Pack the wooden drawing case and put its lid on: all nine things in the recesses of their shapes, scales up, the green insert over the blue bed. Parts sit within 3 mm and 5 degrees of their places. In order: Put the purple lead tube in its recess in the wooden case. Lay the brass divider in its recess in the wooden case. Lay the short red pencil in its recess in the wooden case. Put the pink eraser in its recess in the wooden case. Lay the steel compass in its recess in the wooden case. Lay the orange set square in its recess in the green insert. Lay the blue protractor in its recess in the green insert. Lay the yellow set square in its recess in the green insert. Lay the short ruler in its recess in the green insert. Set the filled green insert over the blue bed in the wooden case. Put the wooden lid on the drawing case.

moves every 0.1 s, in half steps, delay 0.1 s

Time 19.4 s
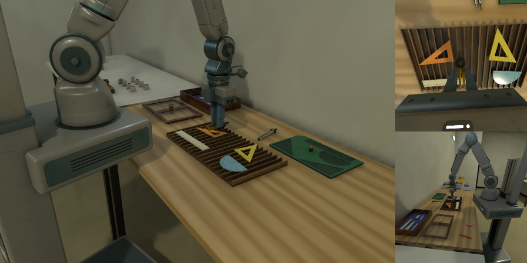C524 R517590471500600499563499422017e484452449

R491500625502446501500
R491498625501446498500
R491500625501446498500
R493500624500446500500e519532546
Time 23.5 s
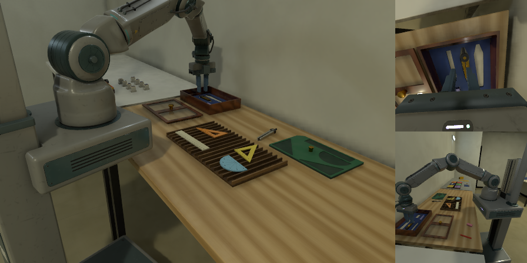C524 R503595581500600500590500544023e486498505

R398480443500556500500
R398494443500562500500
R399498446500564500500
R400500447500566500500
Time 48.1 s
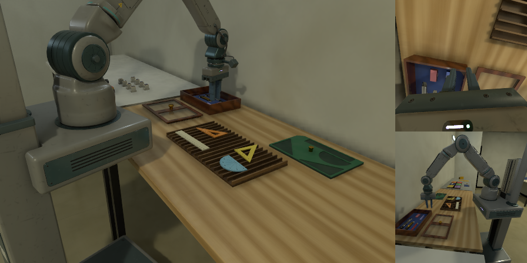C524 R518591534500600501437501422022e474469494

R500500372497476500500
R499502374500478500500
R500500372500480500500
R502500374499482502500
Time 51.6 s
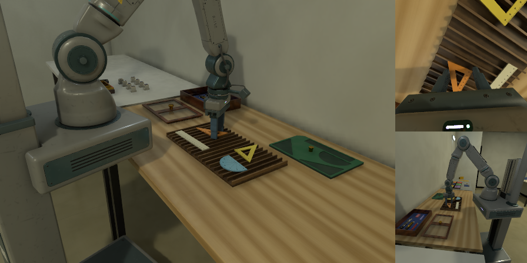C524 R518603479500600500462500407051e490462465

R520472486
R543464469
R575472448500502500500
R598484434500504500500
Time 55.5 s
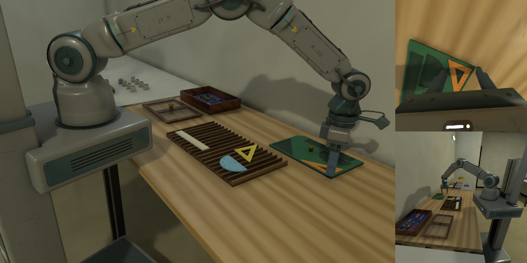C524 R593604428500600501454501411065e520496431

R421450502500520500500
R391468503500526500500
R378484505500530500500
R377496507499532502500
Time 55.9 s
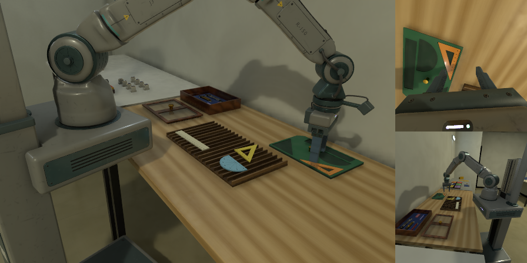C524 R579594429500600501443501418065e511479432

R376500505499534502500
R376500505499534502500
R374500504502532501500
R378502505502530501500
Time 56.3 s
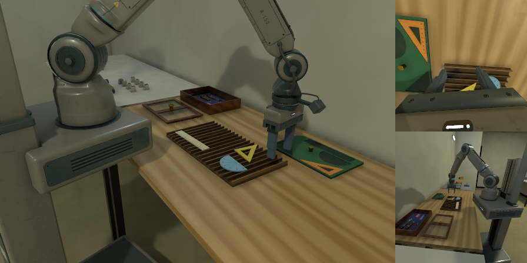C524 R554593430501600500425500434065e500465436

R381504505500526500500
R400506505499520502500
R425510504499514502500
R456512502
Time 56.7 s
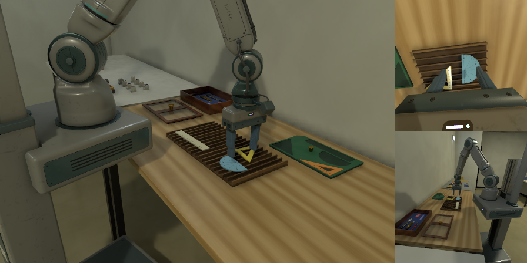C524 R531594430501600500414501449065e491456437

R480514501
R497510500502500501500
R500506500
hold
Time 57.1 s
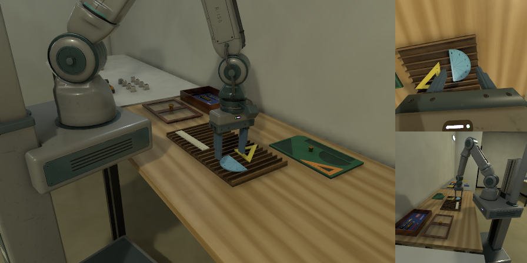C524 R525596431500600500413500451065e491456437

hold
hold
R501512498500500500497
R500522497
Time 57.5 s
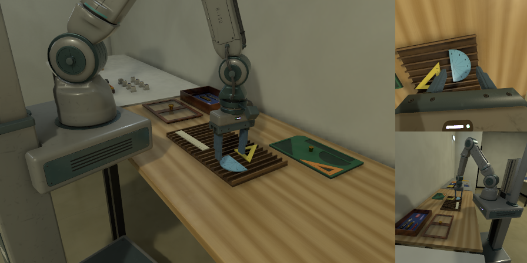C524 R525596431500600500413500452065e491456437

R500528497
R500524500
R500520500
R500514500
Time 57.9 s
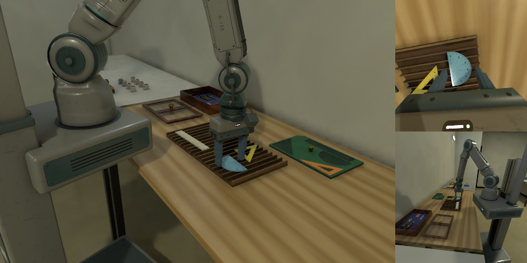C524 R525601430500600500413500452062e495459436

hold
R500502500
hold
hold
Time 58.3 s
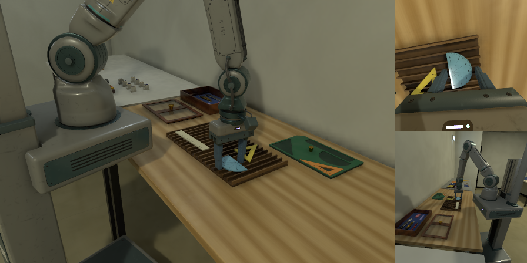C524 R525603430500600500413500452062e496461435

R500500500500500500486
hold
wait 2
R500496500
R500488500500500500496
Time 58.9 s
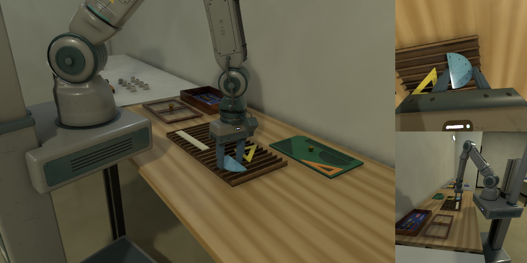C524 R525603430500600500413500452051e496461435

R513476503
R534466506
R567468511e497498513
R602478517500498500500e518518516
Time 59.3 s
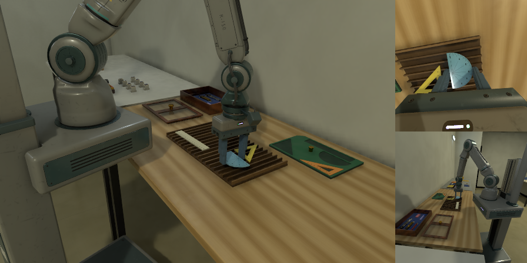C524 R528599431500600500413500452050e494459437

R623490523500496500500e538538520
R632496525e548548521
R631498524498496499500e549556517
R632500522498496499500
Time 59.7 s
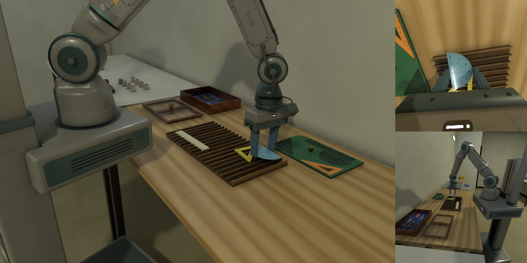C524 R551596435499600500413500450050e500465441

R631500524498496499500
R632500522501496498500
R629502523501496498500
R626510523500496497500
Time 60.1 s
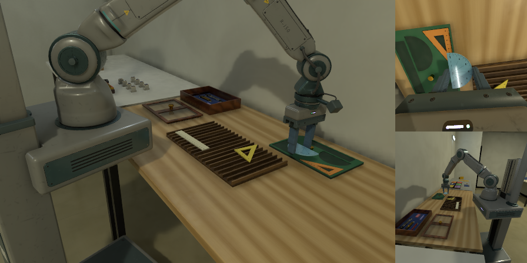C524 R577596440499600500415499448050e511479443

R605522520
R570532514
R537532506
R514524502
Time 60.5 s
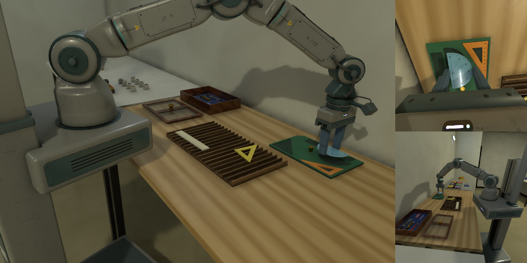C524 R597599444499600500416499446050e520499444

R503514500
hold
hold
hold
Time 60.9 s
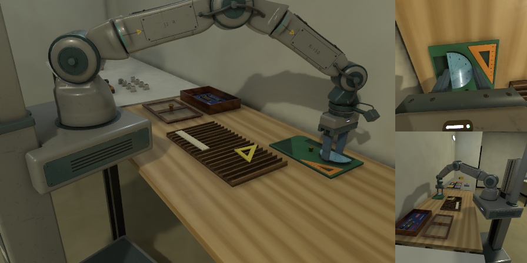C524 R600604444500600500416500446050e522503444

R502504501502498501500
R502508501502496501500
R500512500
hold
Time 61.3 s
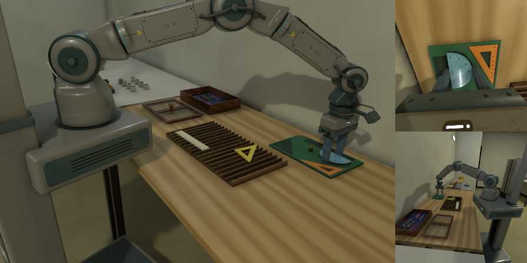C524 R600605444500600501417500445050e522504444

R500504500
hold
hold
hold
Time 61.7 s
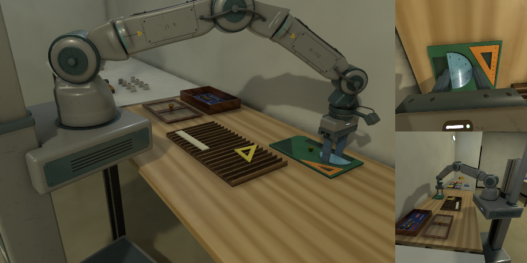C524 R600606444500600501417500445050e522505444

R500498500501500498500
R500500500501502498500
hold
hold
hold
